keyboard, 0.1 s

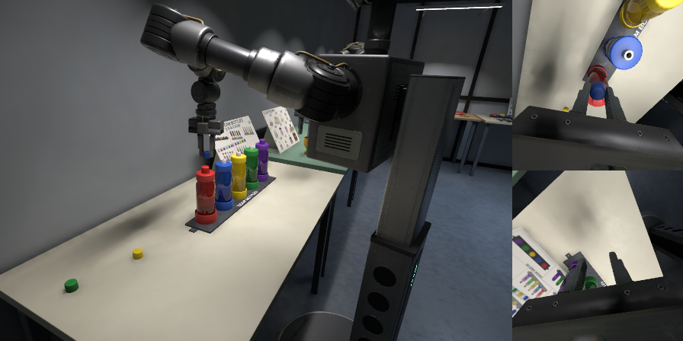R 244 286 1329, 0 100 0, 71 0 -71, 42. L -161 292 955, 0 100 0, 98 0 -18, 27. Base. Camera 537, 2 34 94, 100 -4 0

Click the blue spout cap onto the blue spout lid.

L> d17 f1 w17 x11
